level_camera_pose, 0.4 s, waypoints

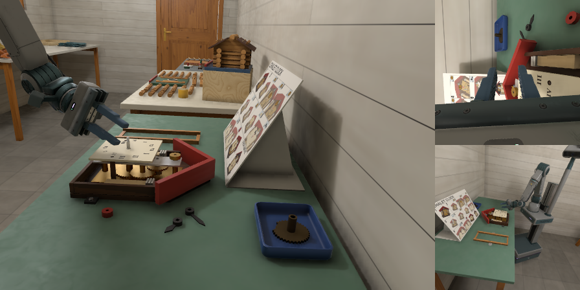R -203 225 663, 84 39 -37, -45 89 -9, 32. Base. Camera 1186, 2 35 94, 100 -5 0
R449556416584539463455589491032 B500500500

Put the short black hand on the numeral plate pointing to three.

R467562400555576465422561510032
